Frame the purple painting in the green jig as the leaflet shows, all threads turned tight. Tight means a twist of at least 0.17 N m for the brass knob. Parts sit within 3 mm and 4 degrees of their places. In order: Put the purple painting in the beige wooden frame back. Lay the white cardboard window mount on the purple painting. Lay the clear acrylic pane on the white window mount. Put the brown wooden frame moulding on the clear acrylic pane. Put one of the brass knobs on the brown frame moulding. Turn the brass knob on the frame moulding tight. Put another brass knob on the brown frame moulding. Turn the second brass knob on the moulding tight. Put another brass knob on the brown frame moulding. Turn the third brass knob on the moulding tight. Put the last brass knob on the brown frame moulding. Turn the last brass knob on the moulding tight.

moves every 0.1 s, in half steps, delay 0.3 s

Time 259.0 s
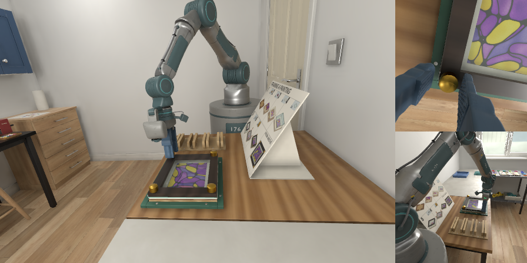C519 R470579410505600492505491400038e508449472

R515498515499380502500
R511498518502380501500
R509498518501380502500
R504498520500378500500
R500496520500378500500
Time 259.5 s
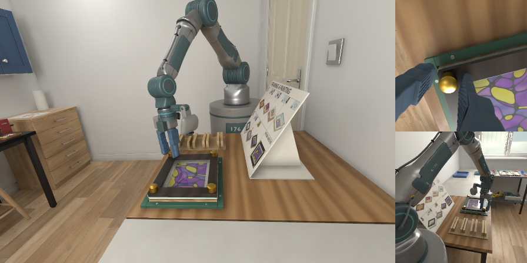C519 R473579413508600497591492459038e509449472

R497496520502380500500
R494496517501380502500
R490498515502378501500
R487498513502378501500
R485498510501380502500
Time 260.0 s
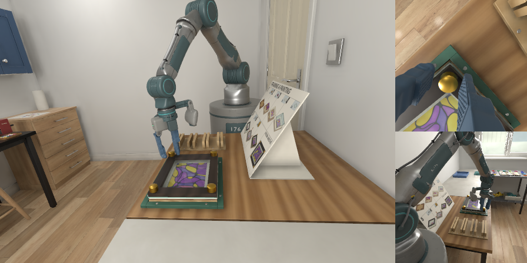C519 R473579418507600505577491563038e509449471

R483498506501380502500
R484498500500380502500
R486498494500378502500
R490496490500386502491
R497496492501428503500
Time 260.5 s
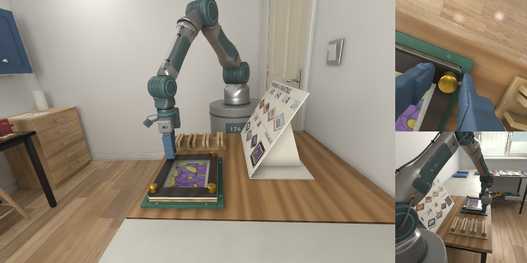C519 R468579419499600509479491597038e509449471

R501498496502474501462
R504498498500496500500
hold
hold
hold
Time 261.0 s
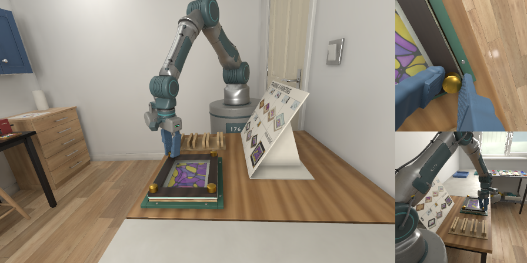C519 R467579417494600507431491572024e510449470

hold
R506498503499550501500
R511496505497598500500
R514496505498620499500
R514496502499620497500
R515496499498620500500
